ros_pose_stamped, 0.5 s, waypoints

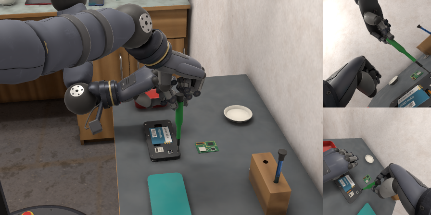R 494 -149 1022, 3 0 -100, 82 57 2, 2, tips 16 35 124, 16 59 125, 6 45 63, -10 43 56, -22 42 50. L 484 -37 962, 84 25 -49, -51 3 -86, 0, tips 21 -44 80, 18 -48 125, 6 -43 74, -10 -40 67, -22 -39 60. Base. Camera 509 -868 1489, -6 83 -56, 100 7 -1
right_pose: {position: {x: 0.4941, y: -0.1486, z: 1.0218}, orientation: {x: 0.464, y: 0.886, z: 0.007, w: 0.014}}
right_gripper: {position: 0.0019}
right_thumb: {thumb_x: 0.0160, thumb_y: 0.0351, thumb_z: 0.1239}
right_index: {index_x: 0.0159, index_y: 0.0589, index_z: 0.1251}
right_middle: {middle_x: 0.0064, middle_y: 0.0451, middle_z: 0.0630}
right_ring: {ring_x: -0.0103, ring_y: 0.0429, ring_z: 0.0558}
right_little: {little_x: -0.0221, little_y: 0.0421, little_z: 0.0505}
left_pose: {position: {x: 0.4843, y: -0.0368, z: 0.9621}, orientation: {x: -0.644, y: 0.574, z: -0.267, w: 0.429}}
left_gripper: {position: 0.0000}
left_thumb: {thumb_x: 0.0209, thumb_y: -0.0443, thumb_z: 0.0803}
left_index: {index_x: 0.0176, index_y: -0.0479, index_z: 0.1246}
left_middle: {middle_x: 0.0060, middle_y: -0.0434, middle_z: 0.0743}
left_ring: {ring_x: -0.0101, ring_y: -0.0398, ring_z: 0.0666}
left_little: {little_x: -0.0223, little_y: -0.0387, little_z: 0.0599}
base: {forward: 0.0000, left: 0.0000, turn_left: 0.000}

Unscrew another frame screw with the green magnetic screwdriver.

right_pose: {position: {x: 0.4949, y: -0.1492, z: 1.0176}, orientation: {x: 0.150, y: 0.989, z: 0.011, w: 0.007}}
right_gripper: {position: 0.0000}
right_thumb: {thumb_x: 0.0195, thumb_y: 0.0612, thumb_z: 0.1129}
right_index: {index_x: 0.0206, index_y: 0.0335, index_z: 0.1131}
right_ring: {ring_x: -0.0106, ring_y: 0.0424, ring_z: 0.0556}
right_little: {little_x: -0.0214, little_y: 0.0412, little_z: 0.0512}
left_pose: {position: {x: 0.4846, y: -0.0373, z: 0.9617}, orientation: {x: -0.644, y: 0.574, z: -0.267, w: 0.429}}
left_thumb: {thumb_x: 0.0210, thumb_y: -0.0440, thumb_z: 0.0798}
left_index: {index_x: 0.0172, index_y: -0.0473, index_z: 0.1242}
left_middle: {middle_x: 0.0060, middle_y: -0.0432, middle_z: 0.0748}
left_ring: {ring_x: -0.0101, ring_y: -0.0399, ring_z: 0.0665}
left_little: {little_x: -0.0221, little_y: -0.0389, little_z: 0.0600}
base: {forward: 0.0011, left: 0.0000, turn_left: 0.000}
